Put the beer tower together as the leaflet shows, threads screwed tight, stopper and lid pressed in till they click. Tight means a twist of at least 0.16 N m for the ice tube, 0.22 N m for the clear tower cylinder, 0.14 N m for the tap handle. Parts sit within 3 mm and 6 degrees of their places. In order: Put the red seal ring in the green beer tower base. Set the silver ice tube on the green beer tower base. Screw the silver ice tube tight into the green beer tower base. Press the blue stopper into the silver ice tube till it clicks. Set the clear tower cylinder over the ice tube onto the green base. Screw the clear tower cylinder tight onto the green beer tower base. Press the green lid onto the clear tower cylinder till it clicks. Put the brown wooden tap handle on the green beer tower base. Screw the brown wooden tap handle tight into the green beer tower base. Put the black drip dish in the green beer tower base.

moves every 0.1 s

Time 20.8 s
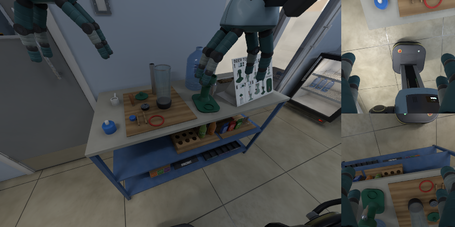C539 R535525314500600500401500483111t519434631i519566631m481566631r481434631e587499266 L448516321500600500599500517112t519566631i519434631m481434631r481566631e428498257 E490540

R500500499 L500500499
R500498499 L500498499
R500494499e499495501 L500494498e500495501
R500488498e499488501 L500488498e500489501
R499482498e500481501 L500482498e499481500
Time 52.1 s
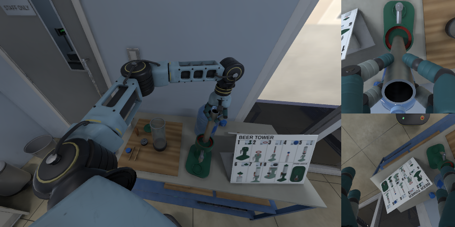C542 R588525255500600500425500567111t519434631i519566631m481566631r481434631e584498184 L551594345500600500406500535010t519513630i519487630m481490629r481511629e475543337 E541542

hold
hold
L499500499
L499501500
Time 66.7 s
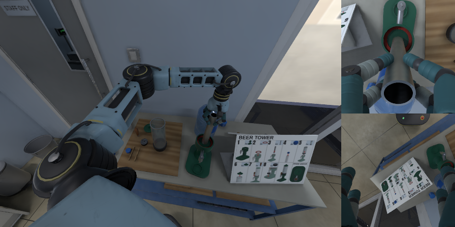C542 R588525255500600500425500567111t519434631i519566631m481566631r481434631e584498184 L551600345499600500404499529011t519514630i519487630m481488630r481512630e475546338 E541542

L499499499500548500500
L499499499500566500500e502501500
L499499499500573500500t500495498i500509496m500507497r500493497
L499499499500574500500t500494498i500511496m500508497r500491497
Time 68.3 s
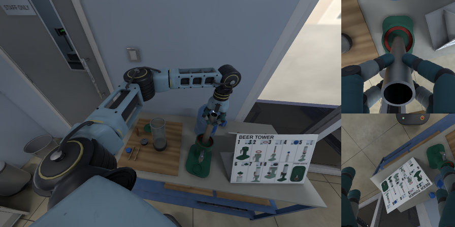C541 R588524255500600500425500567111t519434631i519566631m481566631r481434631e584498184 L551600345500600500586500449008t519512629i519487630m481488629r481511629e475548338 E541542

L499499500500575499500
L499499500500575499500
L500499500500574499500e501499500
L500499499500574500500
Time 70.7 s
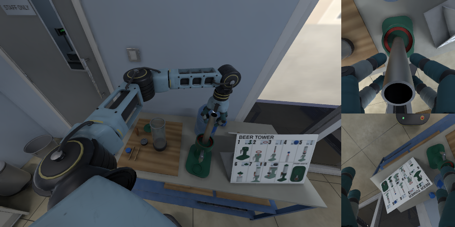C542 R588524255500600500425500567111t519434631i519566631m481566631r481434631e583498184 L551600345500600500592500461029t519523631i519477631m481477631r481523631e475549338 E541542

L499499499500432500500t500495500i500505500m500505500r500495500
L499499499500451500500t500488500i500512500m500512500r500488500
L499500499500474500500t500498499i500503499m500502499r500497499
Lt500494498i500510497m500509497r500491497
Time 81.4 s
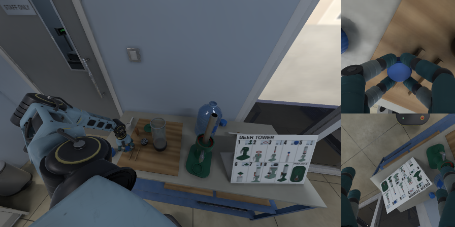C542 R588524255500600500425500567111t519434631i519566631m481566631r481434631e584498184 L428674353500600500593500537004t520510630i519490629m481488630r481515630e405557313 E541542

hold
hold
L500499498
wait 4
R500496498e500496501 L500495498e500496500
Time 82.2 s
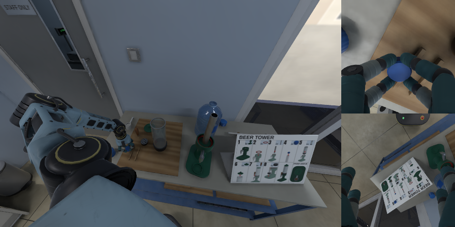C541 R588524255500600500425500567111t519434631i519566631m481566631r481434631e584498184 L428674352500600500593500537004t520510630i519490629m481488630r481515630e405557313 E541542

R500489498e500490501 L500489499e500489500
R500481498e500482501 L500480499e500481500
R500473498e499476501 L500472499e499475499
R500468498e498472502 L500467499e498472497
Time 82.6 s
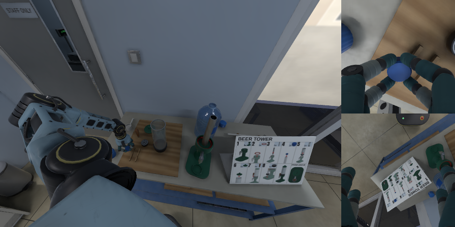C542 R588524255500600500425500567111t519434631i519566631m481566631r481434631e584498184 L428673352500600500593500537004t520510630i519490629m481488630r481515630e405557312 E541542

R500468498e498471502 L500467498e498471497
R500471498e499472501 L500470498e499472499
R500473498e500473500 L501473499e501474501
R501473498e500473500 L501473499e501474501
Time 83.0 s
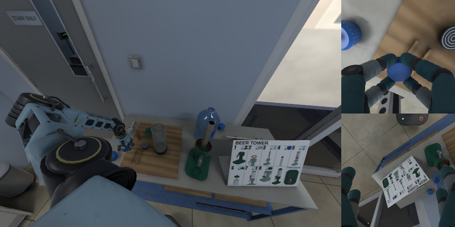C541 R588522255500600500425500567111t519434631i519566631m481566631r481434631e584497185 L428672352500600500593500537004t520510630i519490629m481488630r481515630e404556312 E541542

R501473498e500473500 L501472499e500473501
R501474497e500473500 L500473498e500473500
R500474497e500474500 L500473498e500474500
R500475497e501475500 L500474499e501475501
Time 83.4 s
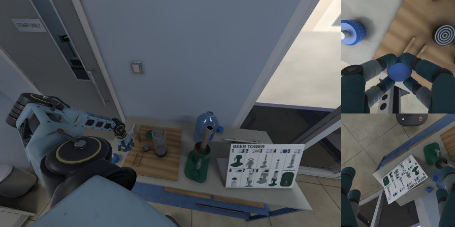C542 R589523255500600500425500567111t519434631i519566631m481566631r481434631e584496185 L428672352500600500593500537004t520510630i519490629m481488630r481515630e404555312 E541542

R500479498e502476499 L500478499e502476503
R500486498e502481498 L500486499e503482505
hold
hold
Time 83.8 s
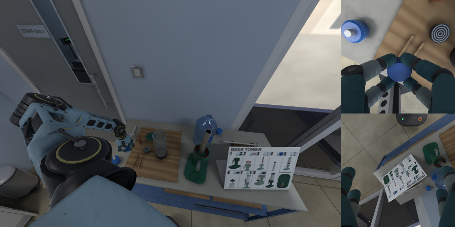C541 R589524255500600500425500567111t519434631i519566631m481566631r481434631e584498184 L428674352500600500593500537004t520510630i519490629m481488630r481515630e405557313 E541542

hold
hold
L507485498
L517472498500501500500
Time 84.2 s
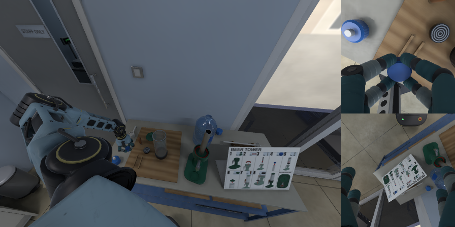C542 R588524255500600500425500567111t519434631i519566631m481566631r481434631e584498184 L429673352500600500593500537004t520510630i519490629m481488630r481515630e405557312 E541542

L535461497500502500500
L550457496
L560454495500503500500
L565453495
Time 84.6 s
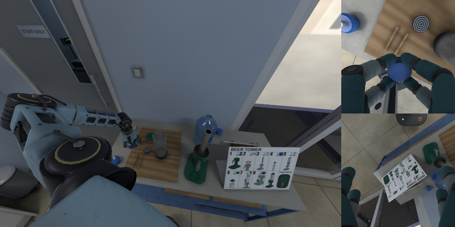C541 R589524255500600500425500567111t519434631i519566631m481566631r481434631e584498184 L441661352500600500593500536004t520510630i519490629m481488630r481515630e403555310 E541542

L566452495500503499500
L566452495499503499500
L566452494499503500500
L566452494499503500500
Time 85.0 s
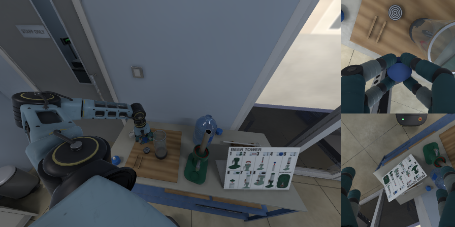C541 R588524255500600500425500567111t519434631i519566631m481566631r481434631e584498184 L465643350500600500595500532004t520510630i519490629m481488630r481515630e406556314 E541542

L567452494500503500500
L567452494500503499500
L568453495500503500500
L568454494499503500500e547500537
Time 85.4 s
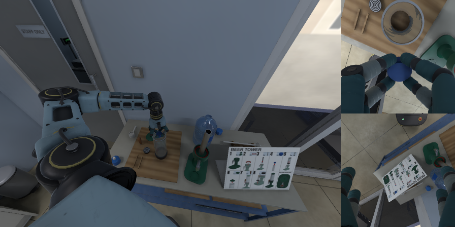C541 R588524255500600500425500567111t519434631i519566631m481566631r481434631e584498184 L487628349500600500596500529004t520510630i519490629m481488630r481515630e416558324 E541542

L569456494500503500500e554495536
L570458494500503500500e559493532
L572462494500503500500
L574467494500503499500
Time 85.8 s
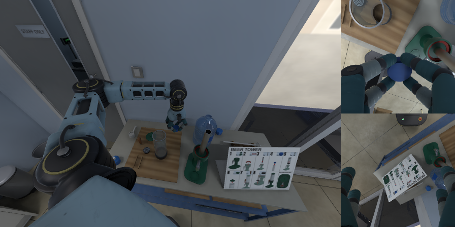C542 R588524255500600500425500567111t519434631i519566631m481566631r481434631e584498184 L511613347500600500597501526004t520510630i519490629m481488630r481515630e436556336 E541542

L576474494500503499500
L577481494501504499500
L575492494
L569502494501503499500
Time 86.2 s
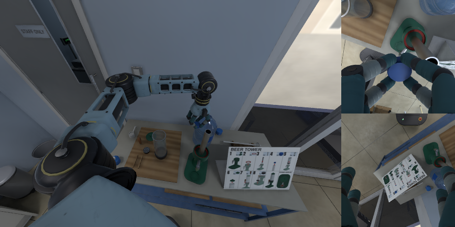C542 R588524255500600500425500567111t519434631i519566631m481566631r481434631e583498184 L537606346499600499598501522004t520510630i519490629m481488630r481515630e461554340 E541542

L551514495
L531521497
L513518499501501498500
hold
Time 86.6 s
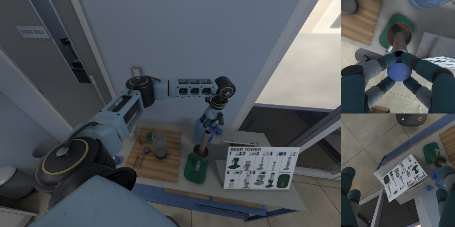C541 R588524255500600500425500567111t519434631i519566631m481566631r481434631e583498184 L551611344499600500598501520004t520510630i519490629m481488630r481515630e474556338 E541542

hold
L498501500
hold
hold
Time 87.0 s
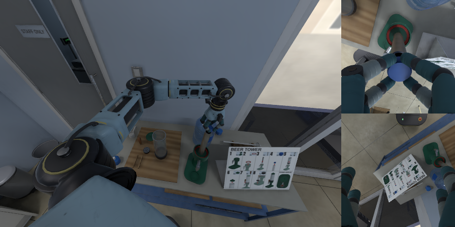C542 R588524255500600500425500567111t519434631i519566631m481566631r481434631e584498184 L551612345501600500598499520004t520510630i519490629m481488630r481515630e474557338 E541542

R500500499
hold
L498500499
L497500500
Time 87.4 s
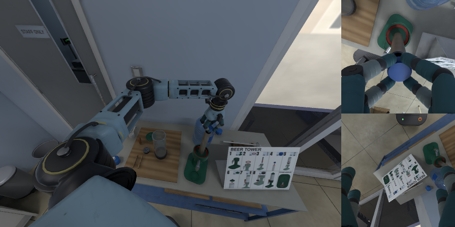C542 R588524255500600500425500567111t519434631i519566631m481566631r481434631e583498184 L551612345501600500598499520004t520510630i519490629m481488630r481515630e474557338 E541542

hold
hold
L499499499
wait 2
L499501499
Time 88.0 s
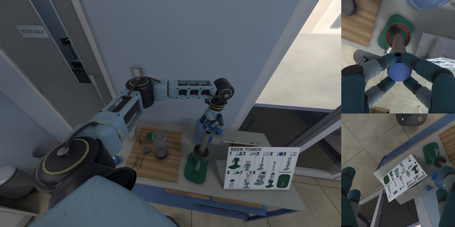C542 R588524255500600500425500567111t519434631i519566631m481566631r481434631e583498184 L551613345501600500598499520004t520510630i519490629m481488630r481515630e474557338 E541542

L499503499
L499507499
L499509499
L499511499
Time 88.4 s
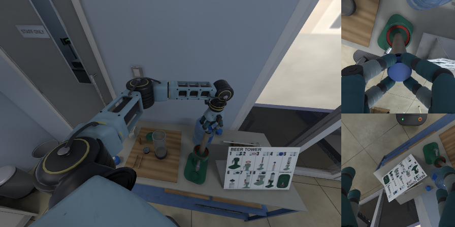C542 R588524255500600500425500567111t519434631i519566631m481566631r481434631e583498184 L551615345501600500598499520004t520510630i519490629m481488630r481515630e474558338 E541542

L499511499
L499510499
L499508499
L499508499
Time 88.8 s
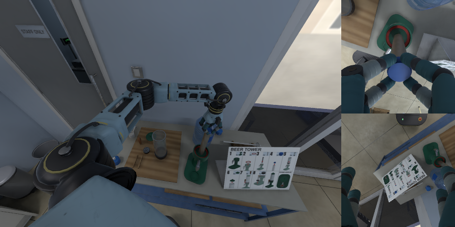C541 R588524255500600500425500567111t519434631i519566631m481566631r481434631e583498184 L551617345501600500598499520004t520510630i519490629m481488630r481515630e474559338 E541542

L499510499
hold
hold
L499507499
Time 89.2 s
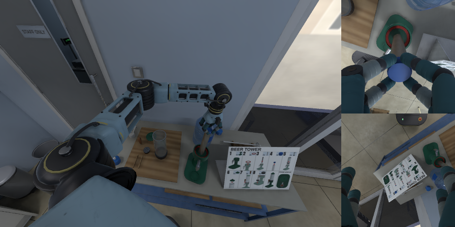C541 R588524255500600500425500567111t519434631i519566631m481566631r481434631e584498185 L551618346501600501598498520004t520510630i519490629m481489629r481515629e475559339 E541542

L499504499
L499503499
hold
hold
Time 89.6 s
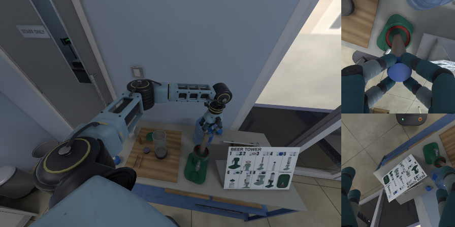C541 R588524255500600500425500567111t519434631i519566631m481566631r481434631e584498184 L551617345501600500598499520004t520510630i519490629m481489630r481515629e474559339 E541542

hold
Lt499495498i500508497m500510496r500490497
L499500499t499503500i500499500m500501499r500498499
L499488499t499512501i500488502m500490501r500507501
L498474499500498501500t499514501i500485502m500486501r500510501
L490462501500492500500t499514501i500484501m500485501r500510501e492481501
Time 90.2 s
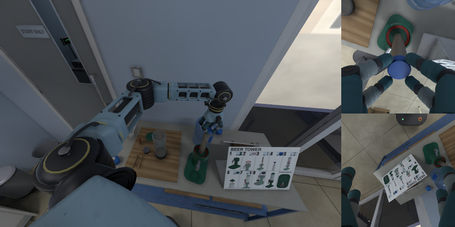C542 R588524255500600500425500567111t519434631i519566631m481566631r481434631e583498184 L551614345501600500598499520021t519520630i519482630m481482630r481520630e474558338 E541542

L479461503500483500500t499507501i500491501m500492501r500506501
L460474508499470500500t499514500i500485500m500485500r500514500
L445490513499457500500t500523500i500476500m500476500r500524500
L435508517499449501500t500532500i500467500m500466500r500534500
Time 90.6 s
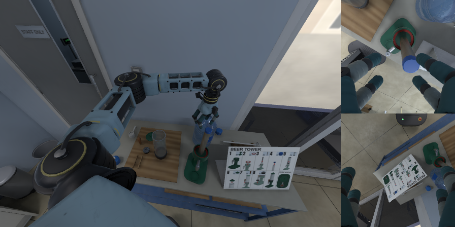C541 R588524255500600500425500567111t519434631i519566631m481566631r481434631e583498184 L540605348501600500588499548054t518536631i519466631m481466631r481534631e463553340 E541542

L432521518499446501500i500473500r500528500
L433531517499447501500t500515499
L435537516499448501500
L438541514499451501500t500502500
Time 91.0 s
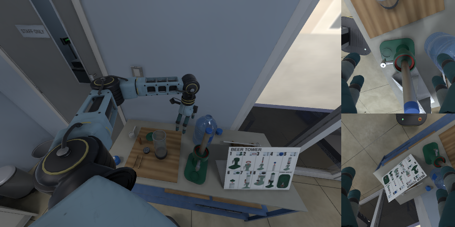C542 R588524255500600500425500567111t519434631i519566631m481566631r481434631e584498184 L521612353501600500550499587103t519560631i519441632m481440631r481560631e443557338 E541542

L440543513499452501500
L442545512499454501500
L443547512499455501500
L444548512500457501500
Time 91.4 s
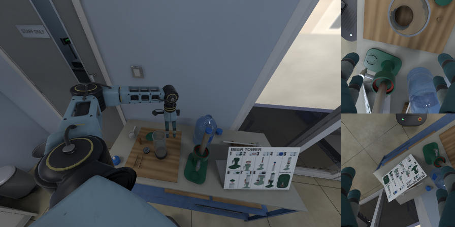C541 R588524255500600500425500567111t519434631i519566631m481566631r481434631e584498184 L501627358501600499495501600106t519562631i519439632m481439631r481561631e428560332 E541542

L448547511500459501500
L460542508501468500500
L473534505501479500500
L486521502501490500500
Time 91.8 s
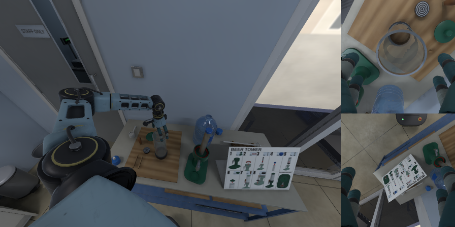C542 R588524255500600500425500567111t519434631i519566631m481566631r481434631e584498184 L484644363501600499450501587106t519562631i519439632m481439631r481561631e421561328 E541542

L495510500
hold
L501500498500500500500
L500499498
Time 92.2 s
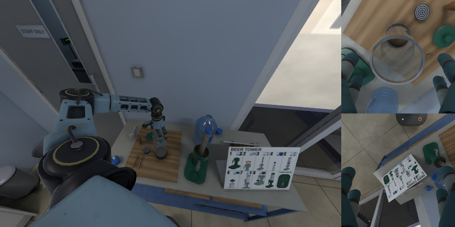C542 R588524255500600500425500567111t519434631i519566631m481566631r481434631e584498184 L482647363501600500447501585106t519562631i519439631m481439631r481561631e421562328 E541542

hold
L500505498t500495500i500504500m500505500r500495500
L501515498
L501524498
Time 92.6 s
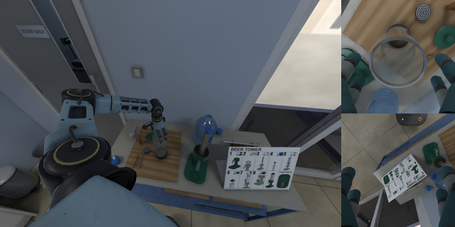C541 R588524255500600500425500567111t519434631i519566631m481566631r481434631e584498184 L483650363501600499447501585098t519557631i519442632m481443631r481557631e422562328 E541542

L501528498500500501500t500496500i500504500m500504500r500496500e512506507
L501526498t500496500m500504500r500496500
L501521499i500503500
L500513498501500500500t500489500i500510500m500511500r500489500
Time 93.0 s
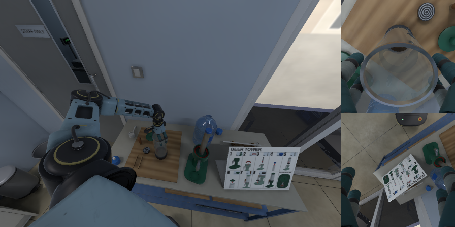C542 R588524255500600500425500567111t519434631i519566631m481566631r481434631e584498184 L483659363500600499447501585091t519553631i519446632m481447631r481553631e425564330 E541542

L499506499501499500500t500489500i500510500m500511500r500489500
Lt500490500i500510500m500511500r500489500
Lt500502500i500503500m500499500r500501500
L501498498t500493500i500509500m500511500r500490500
L501496498t500484499i500522499m500524499r500478499
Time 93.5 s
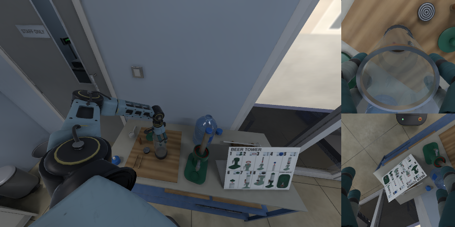C542 R588524255500600500425500567111t519434631i519566631m481566631r481434631e584498184 L483659363500600500447500585079t519547631i519453632m481453631r481547631e426565330 E541542

L501493498t500477498i500531497m500533496r500467496
L500489499i500531497m500533496
L500485499
L499483498
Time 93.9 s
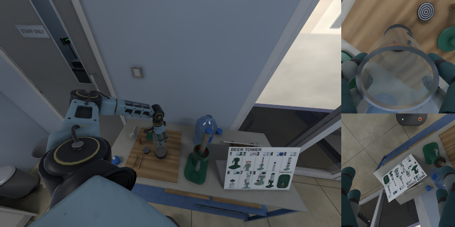C542 R588524255500600500425500567111t519434631i519566631m481566631r481434631e584498184 L483657363500600500447500585075t519545631i519454631m481454631r481545632e425564330 E541542

L500484498500501500500
hold
L500494499
hold
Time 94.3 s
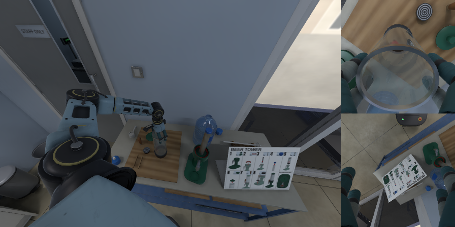C542 R588524255500600500425500567111t519434631i519566631m481566631r481434631e584498184 L483653363500600500447500585075t519545631i519454632m481454631r481545632e424563329 E541542

hold
hold
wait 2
L501498498
L501498497
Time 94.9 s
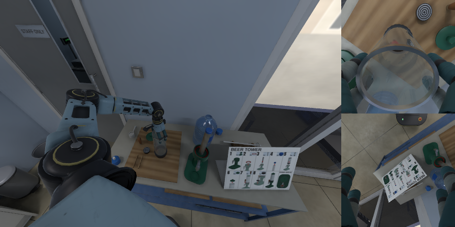C542 R588524255500600500425500567111t519434631i519566631m481566631r481434631e584498184 L483653363500600500447500585075t519545631i519454632m481454631r481545632e424563329 E541542

hold
hold
hold
L501481498
L503463497500499500500
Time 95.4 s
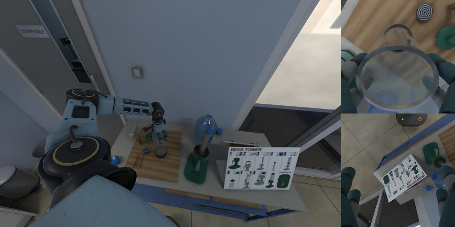C542 R588524255500600500425500567111t519434631i519566631m481566631r481434631e584498184 L483653362500600500447500585075t519545631i519454632m481454631r481545632e423563329 E541542

L509443496500497500500
L516431493500495500500
L524425490500494500500
L529423489500492500500
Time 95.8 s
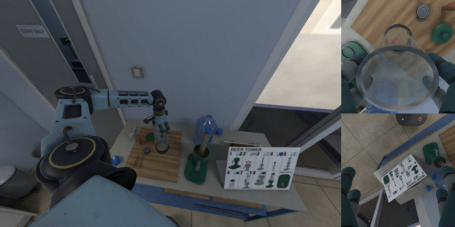C542 R588524255500600500425500567111t519434631i519566631m481566631r481434631e584498184 L488632361500600500443500582075t519545631i519454632m481454631r481545632e421559327 E541542

L533424488500491500500
Re501500501 L534424488499491501500e522487514
L534424487499491501500e528484516
L534423487499491501500
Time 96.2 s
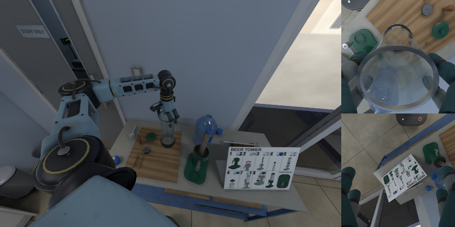C542 R588524255500600500425500567111t519434631i519566631m481566631r481434631e584498184 L498606358500600500435500576075t519545631i519454632m481454631r481545632e426555331 E541542

L534423486500491500500
L534423486500491500500
L535424486500491500500
L536426486500491500500e545464508
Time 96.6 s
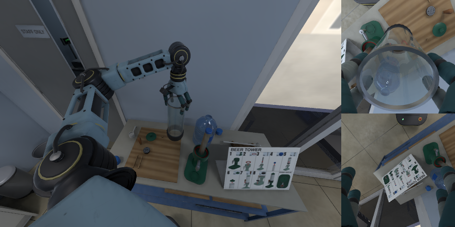C542 R588524255500600500425500567111t519434631i519566631m481566631r481434631e584498184 L510581354500600500427500568075t519545631i519454632m481454631r481545632e439549336 E541542

L540428486500490500500e546452501
L544431485500488500500e546441492
L551438484500486500500e551438484
L558450484501484499500e556441477
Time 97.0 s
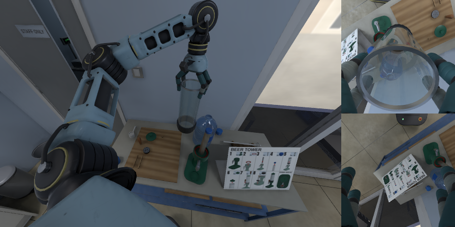C542 R588524255500600500425500567111t519434631i519566631m481566631r481434631e584498184 L524558349499600499418500558075t519545631i519454632m481454631r481545632e455531335 E541542

L564473486501483499500e559454474
L566498488502482499500e560474478
L556523492502485499500e548495488
L541541495501489499500i501531497m501532496r501469496e532509498
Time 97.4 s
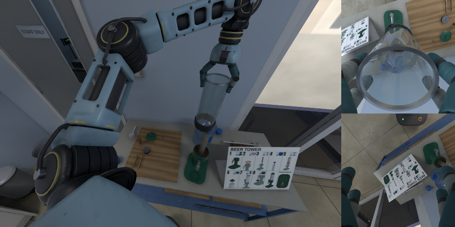C541 R588524255500600500425500567111t519434631i519566631m481566631r481434631e583498184 L546554346499600500409499540075t519545631i519454632m481454631r481545632e474519328 E541542

L522554498i501531497m501532496r501469496
L508560499i501531497m501532496r501469496
L499564499500499499500i501531497m501532496r501469496
L497564498i501531497m501532496r501469496
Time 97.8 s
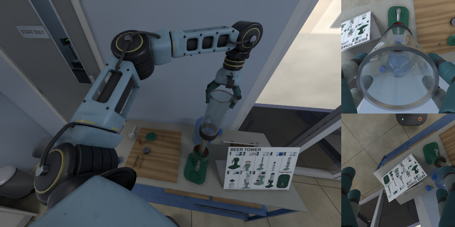C542 R588525255500600500425500567111t519434631i519566631m481566631r481434631e583498183 L552570345499600500406499535075t519545631i519454632m481454631r481545632e476525330 E541542

L497565498i501531497m501532496r501469496
L499564498i501531497m501532496r501469496
L499563499i501531497m501532496r501469496
L499561498i502531497m501532496r501469496
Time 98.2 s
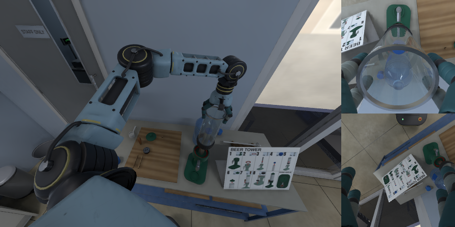C542 R588524255500600500425500567111t519434631i519566631m481566631r481434631e584498184 L552595345500600500406500535075t519545631i519454632m481454631r481545632e476533334 E541542

L498555498i502531497m502532496r502469496
L497545498i502531496m502532495r502469495
L497528498i502531496m502532495r502469495
L498513498t499480499i502531497m502532496r502469496
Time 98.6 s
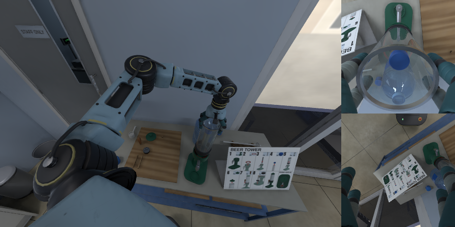C542 R588524255500600500425500567111t519434631i519566631m481566631r481434631e583498183 L552612345500600500406500535074t519545631i519454632m481454631r481545632e477540335 E541542

Li502531497m502532496r502469496
Li502531497m502532496r502469496
Li502531497m502532496r502469496
Li502531497m502532496r502469496
Li502531497m502532496r502469496
Li502531497m502532496r502469496
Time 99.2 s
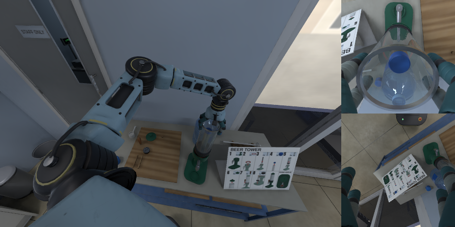C542 R588524255500600500425500567111t519434631i519566631m481566631r481434631e583498184 L552613345500600500406500535074t519545631i519454632m481454631r481545632e477540336 E541542

L497499499i502531497m502532496r502469496
Li502531497m502532496r502469496
Li502531497m502532496r502469496
Li502531497m502532496r502469496
Li502531497m502532496r502469496
Li502531497m502532496r502469496
L499498499i502531497m502532496r502469496
L499499499i502531497m502532496r502469496
